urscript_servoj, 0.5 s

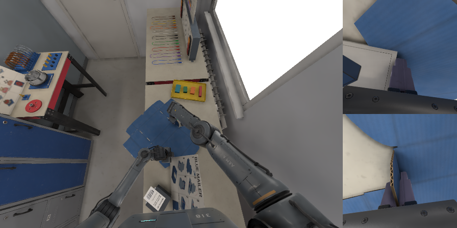R joints 59 -14 -138 18 -45 27 101, 524 -49 20, -5 6 -100, -68 73 8, 7. L joints -7 10 -32 90 -52 -59 -8, 257 -11 32, -5 -37 -93, 100 -3 -4, 0. Torso joints 666. Base. Head -4 67. Camera 218 -4 924, 39 -3 -92, -7 -100 0
servoj([1.0318, -0.2369, -2.4113, 0.3119, -0.7827, 0.4660, 1.7639]) # right
rq_move(237) # right
servoj([-0.1140, 0.1667, -0.5576, 1.5747, -0.9115, -1.0218, -0.1352]) # left
rq_move(255) # left
set_torso([0.666])
set_base([0.000, 0.000, 0.0000])
set_head([-0.0721, 1.1739])

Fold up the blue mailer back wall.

servoj([1.0335, -0.2344, -2.4039, 0.3123, -0.7839, 0.4527, 1.7636]) # right
rq_move(255) # right
servoj([-0.1288, 0.1730, -0.5652, 1.5835, -0.9069, -1.0222, -0.1339]) # left
